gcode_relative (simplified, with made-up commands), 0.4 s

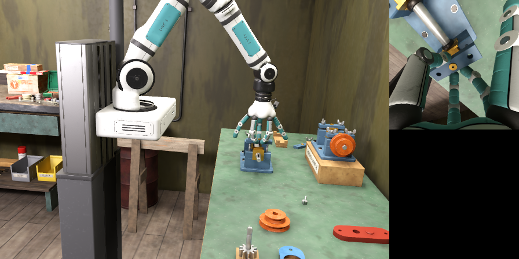R 491 165 126, 0 2 -100, 0 -100 -2, 23, tips 0 -22 147, 99 -32 140, 11 15 146, -11 15 146, -89 -29 145. Base. Camera 383 -1161 528, -10 96 -28, 99 11 4

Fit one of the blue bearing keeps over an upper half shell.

G91 G1 X0.4 Y-0.6 Z-20.1 A0.0 B0.5 C-0.1 S8.7
M100 (thumb) 0.0 1.4 -1.7
M100 (middle) 1.4 -0.2 1.0
M100 (ring) -1.3 0.0 0.2
